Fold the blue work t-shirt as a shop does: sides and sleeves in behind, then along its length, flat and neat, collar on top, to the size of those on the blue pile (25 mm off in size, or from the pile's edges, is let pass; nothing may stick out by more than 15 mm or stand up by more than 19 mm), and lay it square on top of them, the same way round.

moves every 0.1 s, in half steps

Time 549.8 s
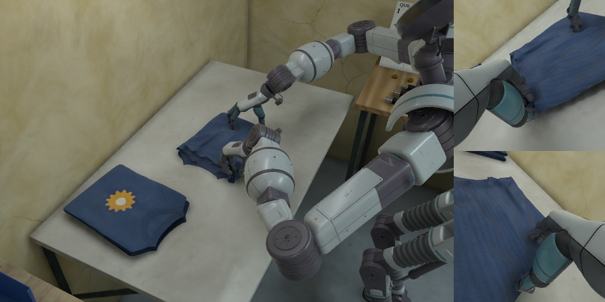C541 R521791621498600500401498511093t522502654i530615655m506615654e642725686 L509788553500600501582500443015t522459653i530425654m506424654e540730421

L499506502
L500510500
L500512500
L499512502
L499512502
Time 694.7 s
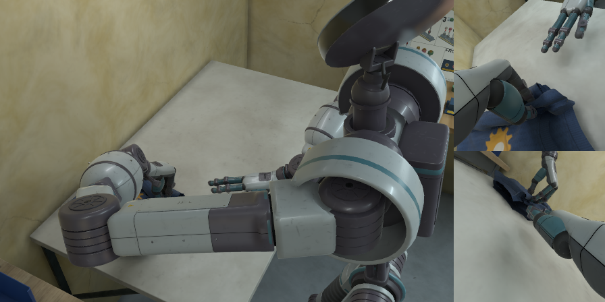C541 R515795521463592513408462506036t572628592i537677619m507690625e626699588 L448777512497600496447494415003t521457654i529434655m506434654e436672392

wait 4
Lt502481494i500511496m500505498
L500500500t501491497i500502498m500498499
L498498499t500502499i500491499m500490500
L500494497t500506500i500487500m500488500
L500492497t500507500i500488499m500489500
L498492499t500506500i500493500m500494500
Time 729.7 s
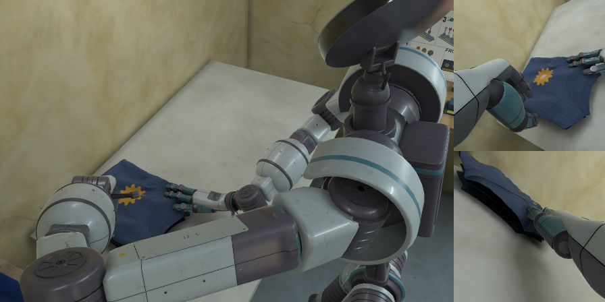C541 R472801513463590525418456537034t573628592i538676620m506689627e592733570 L418748469499600505524505403037t521471653i530413654m506413655e443646339

R500466500i500496505m500500501
R497456500498500496500m500501499e494482513
R493452499497500497500i500500501e488480514
R486460498i500503497
R477480494i500503496
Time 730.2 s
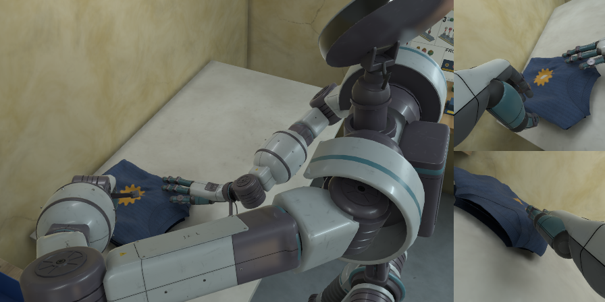C541 R471792512465591523417458537034t573628592i538675622m506689626e590729573 L418748469499600505524505403037t521471653i530413654m506413655e444646339

R462492492i500503496
R443498486
R430502483i500501499e441514477
R425502481e435514474
R425502484e440512475
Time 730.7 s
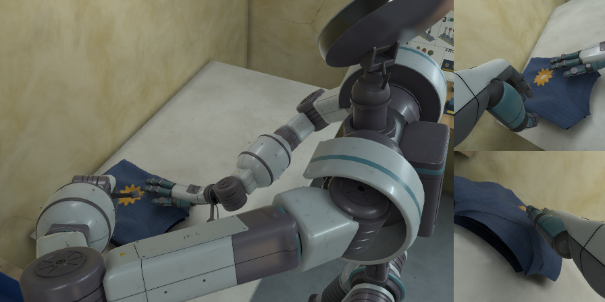C541 R455791509465591523417458537035t573628592i538677619m506689626e578732568 L418748469499600505524505403037t521471653i530413654m506413655e444646339

R443504486
R461506491
R481516495
R494528498
R500532500
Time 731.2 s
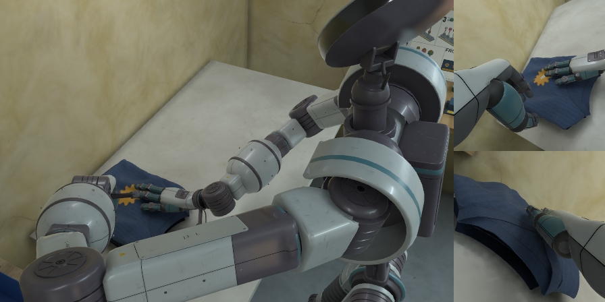C541 R448796507465591523417459537035t573628592i538677619m506689626e572735564 L418748469499600505524505403037t521471653i530413654m506413655e443646339

R500526500
R500516500
hold
hold
R502500501498500499500
hold
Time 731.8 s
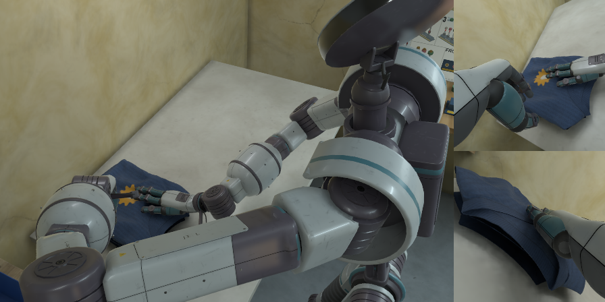C541 R448798507465591523417459538035t573628592i538677619m506689626e572737563 L418748469499600505524505403037t521471653i530413654m506413655e443646339

hold
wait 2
R500504500
R500508500e496496502
R500510500
R499510502
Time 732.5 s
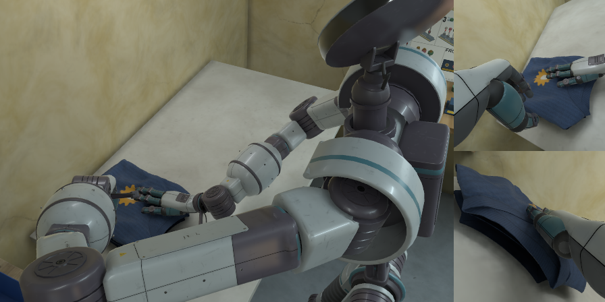C541 R448799507465591523417459538035t573628592i538677619m506689626e572736563 L418748469499600505524505403037t521471653i530413654m506413655e444646339

R500512500
R500512500
R500510500
R500512500t499500500
R500514500i500499501
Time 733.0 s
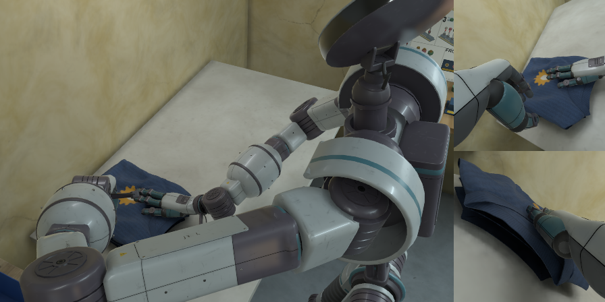C541 R448801507465591523417458538036t572628591i538678618m506690625e572737562 L418748469499600505524505403037t521471653i530413654m506413655e443646339

R500516500
R500518500i500498502
R502518501i500498503m501498502
R500498500500500497500t501499502i500497504m501498503
Ri500496505m501497504
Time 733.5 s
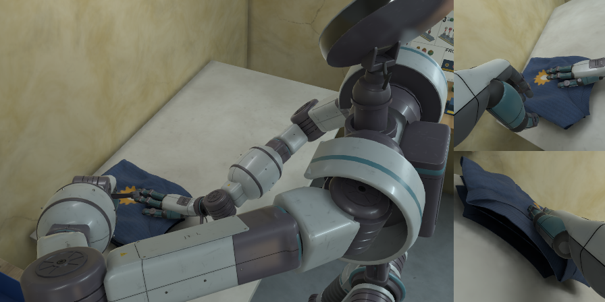C541 R448802507463590523418457538036t572629590i537679617m506691624e573738561 L418748469499600505524505403037t521471653i530413654m506413655e443646339

R499500502i500496505
Rm501497503
Rt501499501
Ri500497503
hold
hold
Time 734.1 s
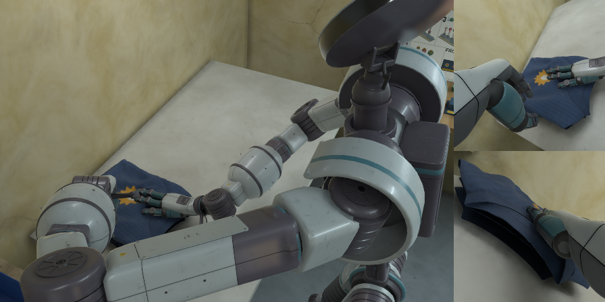C541 R448802507463590523418457538035t573628592i538677620m506689626e573738562 L418748469499600505524505403037t521471653i530413654m506413655e443646339

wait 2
Rt500500501
R500504500
R502494501501498496500
R502482501m500499502
R499466502t501500500i500498502
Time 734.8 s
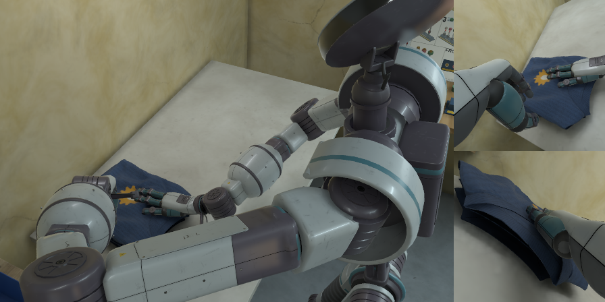C541 R448800507464590523417458537034t573628593i537676621m507689627e573737562 L418748469499600505524505403037t521471653i530413654m506413655e443646339

R497456503m499500500e491482514
R495456506501500498500i500501499m500501499e490480515
R492466509t498501499i500502498m500501498
R484480526500500497500t499500499i500502498
R478490544498500496500t499501500
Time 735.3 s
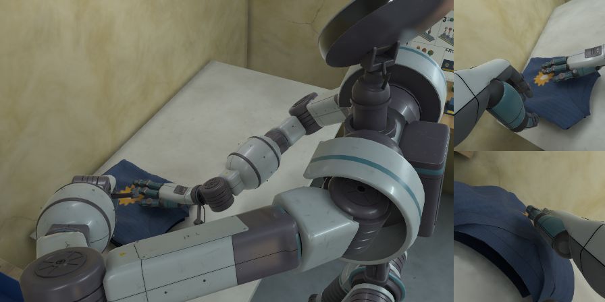C541 R447791509465591523417459537035t572628592i538676620m506689626e571733566 L418748469499600505524505403037t521471653i530413654m506413655e444646339

R473498561498500496500
R470500566498500496500e497470526
R473500561498500496500
R481500544498500496500
R491514524
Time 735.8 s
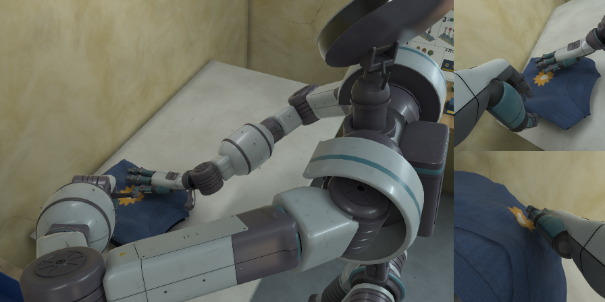C541 R440791524469592522415462537035t572628592i537677620m506689626e571727571 L418748469499600505524505403037t521471653i530413654m506413655e443646339

R496526507498500499500
R501534498
R500528500
R500516500
hold
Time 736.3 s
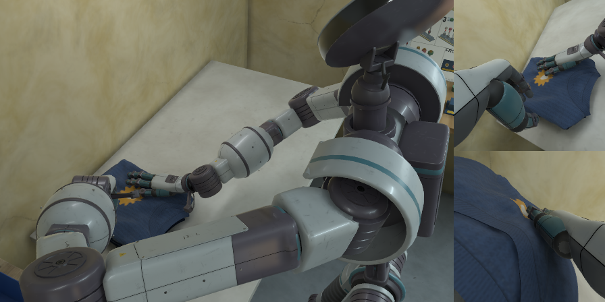C541 R440797525469593521415463538035t572628592i537677620m506689626e571729569 L418748469499600505524505403037t521471653i530413654m506413655e443646339

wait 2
R501502498
hold
R500506500
R500508500
R500510500e496498499
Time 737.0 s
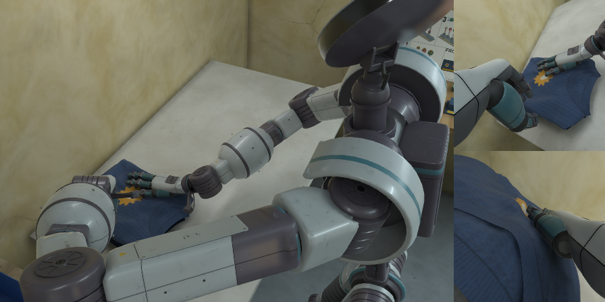C541 R440798525469593521415463538035t572628592i537677620m506689626e571730569 L418748469499600505524505403037t521471653i530413654m506413655e443646339

R500510500
R500510500
R500512500
R500512500
R500514500
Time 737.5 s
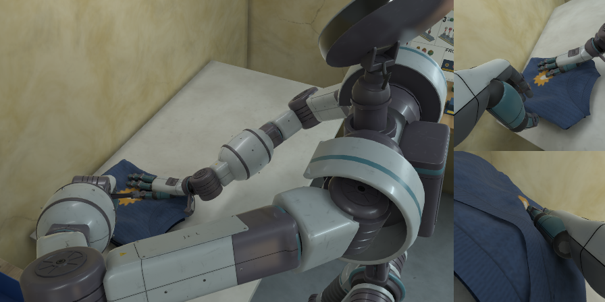C541 R440800525469592522415463538036t572628592i537678619m506690625e571730568 L418748469499600505524505403037t521471653i530413654m506413655e444646339

R500514500
R500516500
R500518500m500498502
R500518500m500498503
R499500502500500497500i501497504m500497504
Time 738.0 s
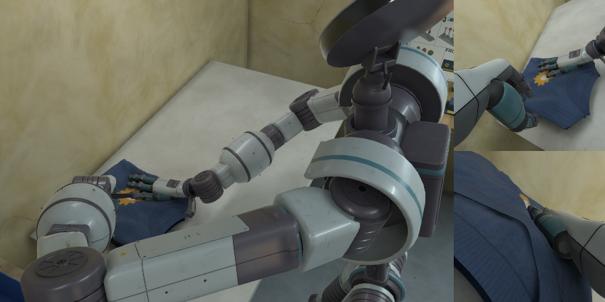C541 R440801524467592522416461538037t572629591i537680617m506692623e572731567 L418748469499600505524505403037t521471653i530413654m506413655e444646339

Ri501496505
R499500502m500496505
Rm500497504
Ri500497503
hold
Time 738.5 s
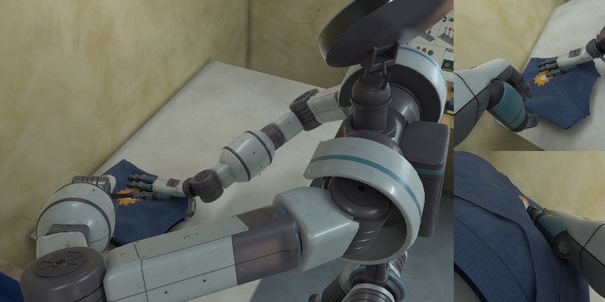C541 R440800524467592522416461538035t572628592i538677619m506690626e572731567 L418748469499600505524505403037t521471653i530413654m506413655e443646339

R500500500500500494500t501499501
R500490500
R500474500498500496500
R503458500m500498501
R504450498t500501499m500500499e497476519
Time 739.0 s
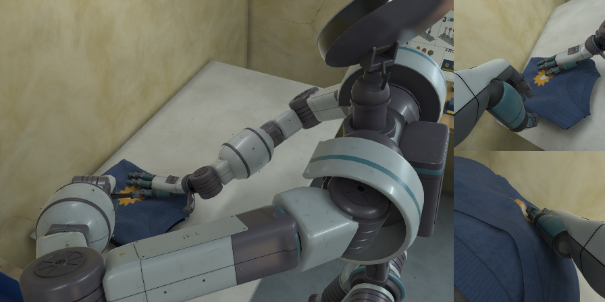C541 R440796524468592522416462538034t573627592i538675621m506687629e572730569 L418748469499600505524505403037t521471653i530413654m506413655e443646339

R508458499498498499500i500502498m500502497
R518470500498496499500
R533484501500494500500
R549488504502494501500t500499500
R565490507502494501500
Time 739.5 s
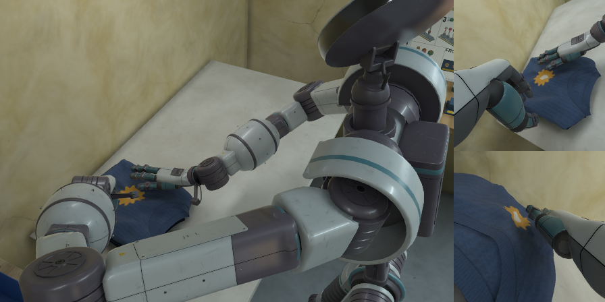C541 R446788524468592521414462535035t573628591i538677620m506689626e577725574 L418748469499600505524505403037t521471653i530413654m506413655e444646339

R576490509502492501500t499500500e564474533
R584494508500492500500e571468534
R590496511500492500500e575466532
R592496512500494500500e579466527
R592500512503494500500e579466524
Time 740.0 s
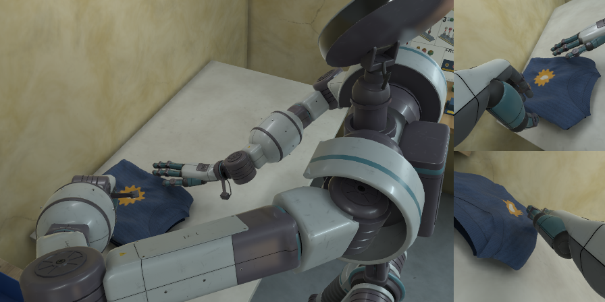C541 R467786527465592519413461529035t572628591i538677620m506689626e595718582 L418748469499600505524505403037t521471653i530413654m506413655e444646339

R586500512502492501500e576464522
R580502510502492501500e570464519
R576506512500494500500
R569506511500494500500
R569512511502494501500
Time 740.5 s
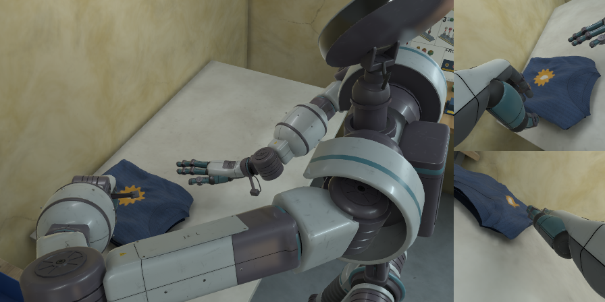C541 R485786529463591519412459524035t572628591i538677620m506689626e613709586 L418748469499600505524505403037t521471653i530413654m506413655e444646339

R569518511502494501500
R571522512502494501500
R568524513502494501500
R568528513502494501500e543468505
R563530512500494500500
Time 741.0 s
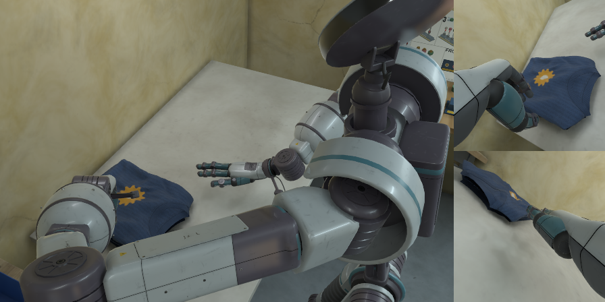C541 R504792532460590518411457518035t572628591i538677620m506689626e626702587 L418748469499600505524505403037t521471653i530413654m506413655e444646339

R556528511500494500500
R546524507
R533518507501498498500
R522512505
hold
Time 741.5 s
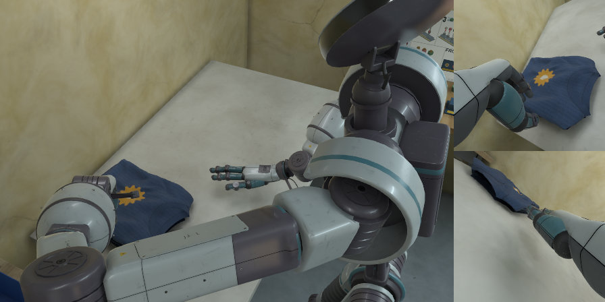C541 R514797534460590517411457515035t572628591i538677620m506689626e632698587 L418748469499600505524505403037t521471653i530413654m506413655e444646339

R503502500500500500500
hold
R500500500
hold
L496500507500498500500
L492502519500494500500
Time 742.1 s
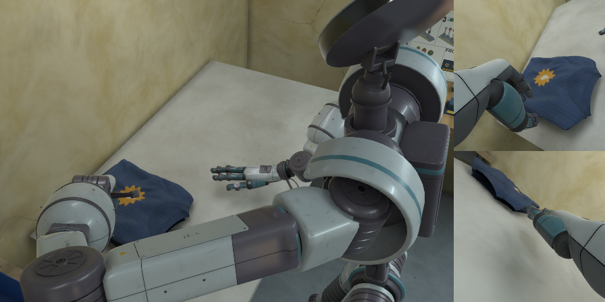C541 R515797534460590517411457515035t572628591i538677620m506689626e632697587 L417748470499600505525505403037t521471653i530413654m506413655e443646340

L485502534498490499500
L480504546498486499500
L472504558498482499500
L470510564497480500500
L468510570497478500500e479516571
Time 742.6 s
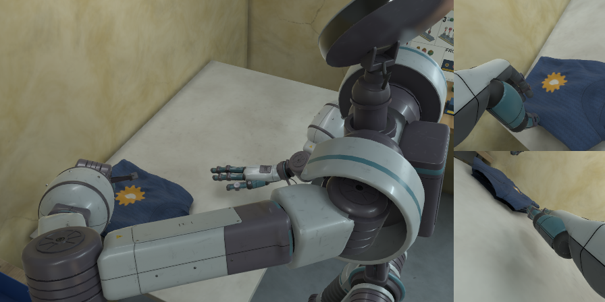C541 R515797534460590517411457515035t572628591i538677620m506689626e632697587 L412749483500600503538503408037t521471653i530413654m506413655e439648351

L468514570499478502500e481516573
L468514570500478500500
L470520566498478499500
L470520566497478500500
L470520566499478502500
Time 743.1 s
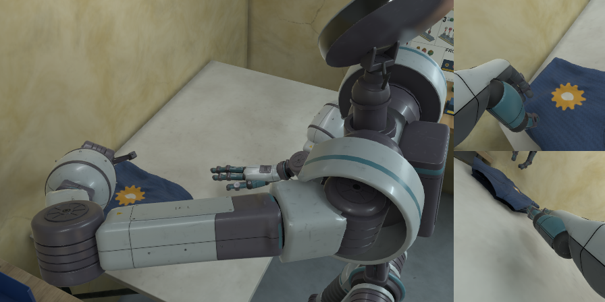C541 R515797534460590517411457515035t572628591i538677620m506689626e632697587 L404753500500600501555501417037t521471653i530413654m506413655e435653370

L472522565499478502500e494524576
L472522565500478500500e497522578
L470522566497478500500
L470526566497478500500
L472530568497480500500
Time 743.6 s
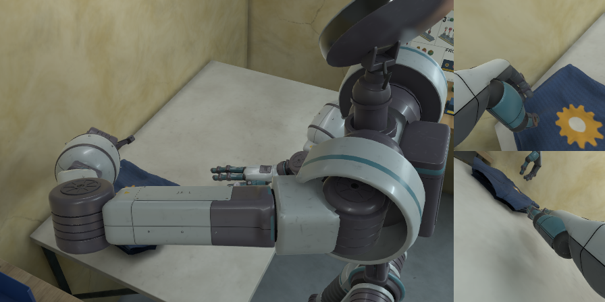C541 R515797534460590517411457515035t572628591i538677620m506689626e632697587 L397759516501600499570498429037t521471653i530413654m506413655e435659390

L472534568498480499500
L472538565498480499500e513532587
L474544556498480499500e516532584
L480544543497484500500
L484542528497488500500
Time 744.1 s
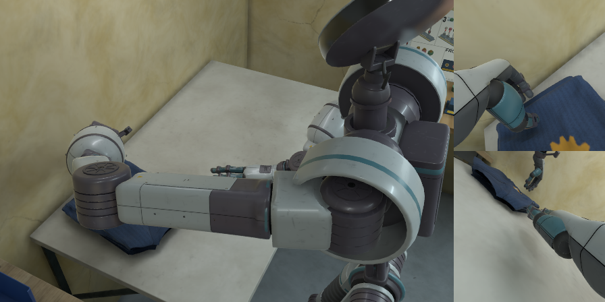C541 R515797534460590517411457515035t572628591i538677620m506689626e632697587 L391769530504600497580495440037t521471653i530413654m506413655e438668411

L487536515500492500500
L491530508500496500500
L493516502500498500500
L499506502
hold
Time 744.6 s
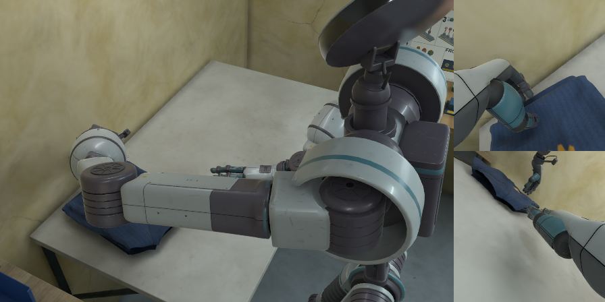C541 R515797534460590517411457515035t572628591i538677620m506689626e632697587 L389774532505600497582495443037t521471653i530413654m506413655e440672416

hold
hold
hold
L497504500
L497508500498500499500
L499512502
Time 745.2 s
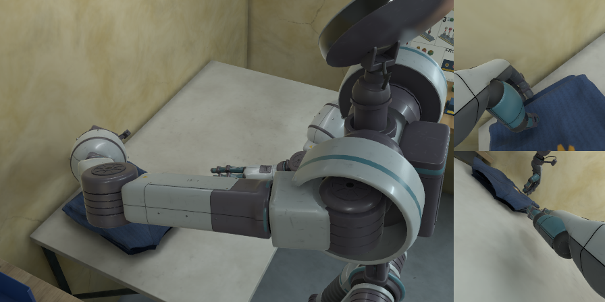C541 R515797534460590517411457515035t572628591i538677620m506689626e632697587 L389775532505600497582494443037t521471653i530413654m506413655e440673416

L497512503
L497512503
L497512500498500499500
L500512500
L500514500
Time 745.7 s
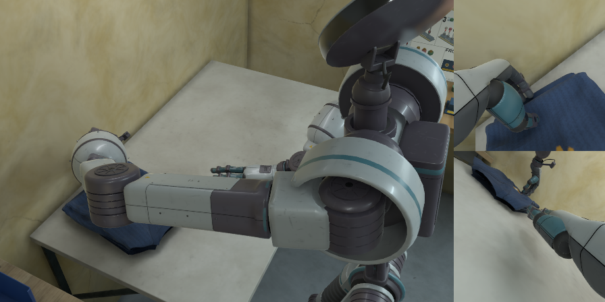C541 R515797534460590517411457515035t572628591i538677620m506689626e632697587 L389778532506600496582493443037t521471653i530413654m506413655e441675418

L500514500
L498512499
L500512500
L500512500e502502504
L500510500e500500506
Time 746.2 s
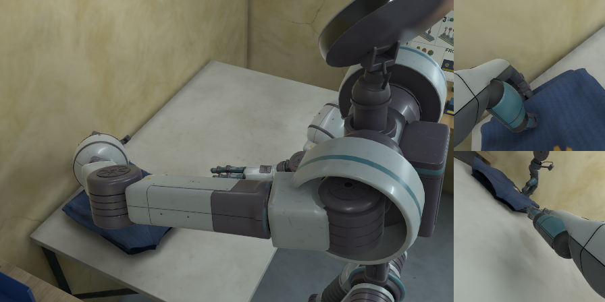C541 R515797534460590517411457515035t572628591i538677620m506689626e632697587 L389781532506600496582493443037t521471653i530413654m506413655e442677419

L500504500
hold
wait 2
Lt500497500i500502500m500503500
L501502498t500495500i500504500m500505500
L501502498500500497500t500495500m500505500
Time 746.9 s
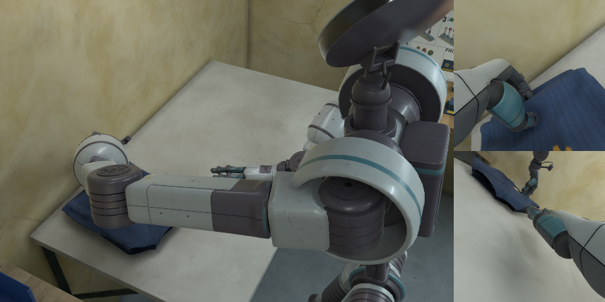C541 R515797534460590517411457515035t572628591i538677620m506689626e632697587 L389782532506600496582493443032t521469653i530415654m506417655e441677419

L501502498t500495500i500504500m500505500
L501502498t500495500i500504500m500505500
L504502498t500495500i500504500m500505500
L504502498498500499500t500495500i500504500m500506500
Lt500494500i500504500m500506500
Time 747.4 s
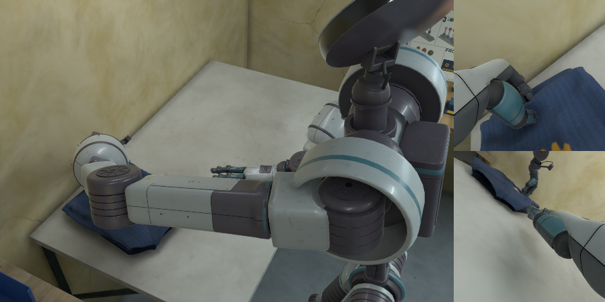C541 R515797534460590517411457515035t572628591i538677620m506689626e632697587 L390782531507600495582491443020t521463654i529421654m506424655e441677418

L501502498t501494500i500505500m500506500
L501502498498500499500t501493499i500505500m500506499
L501502498t501492499i500505500m500506499
L501504498t500493499i500505500m500506500
Lt500494500i500505500
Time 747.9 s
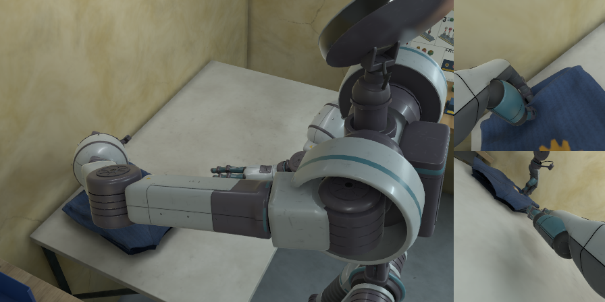C541 R515797534460590517411457515035t572628591i538677620m506689626e632697587 L390781531508600494582490443007t521458654i529428655m506433655e441677418

L501504498t500499500i500505500m500505500
L501504498i500506500m500506500
Li500507499m500506499
L500504500498500499500t500499499i500508499
Li500508499
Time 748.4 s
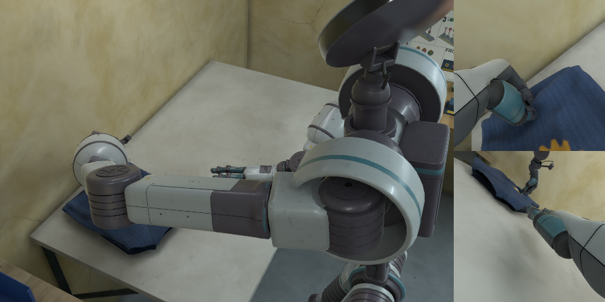C541 R515797534460590517411457515035t572628591i538677620m506689626e632697587 L390781531508599494581490443004t521460654i530433656m505437655e441677418

Lt501491498i500504498
Lt501484496i500507497m501505498
Lt502477494i500511495m501507497
Lt502478493m501508496
Lt502478493i499513495
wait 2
L500502500
L500500500
